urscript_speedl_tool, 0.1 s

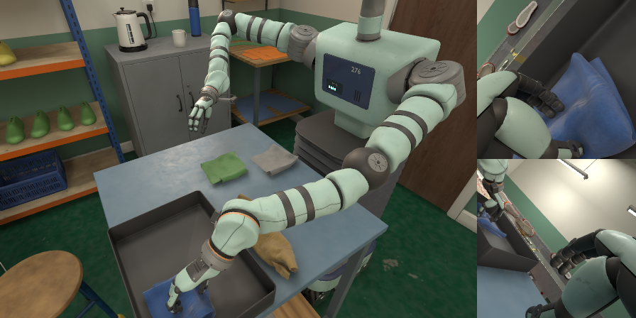R -130 434 730, -21 81 -55, -28 -59 -76, 50, tips 13 8 105, 18 70 105, 4 71 105. L -104 556 265, -9 99 -6, 82 11 56, 39, tips 13 -14 104, 17 -65 105, 3 -67 105. Base. Camera 576, -1 60 80, 100 1 0

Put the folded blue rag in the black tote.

speedl(in_tool([0.000, 0.000, 0.000, 0.00, 0.00, 0.00]), a=5) # right
rq_move(99) # right
set_thumb([0.000, 0.000, 0.000]) # right
set_index([0.000, 0.000, 0.000]) # right
set_middle([0.000, 0.000, 0.000]) # right
speedl(in_tool([0.006, 0.018, -0.004, -0.10, 0.01, -0.01]), a=5) # left
rq_move(93) # left
set_thumb([-0.002, 0.011, -0.001]) # left
set_index([-0.005, 0.019, 0.004]) # left
set_middle([-0.004, 0.006, 0.011]) # left
set_base([0.000, 0.000, 0.00])
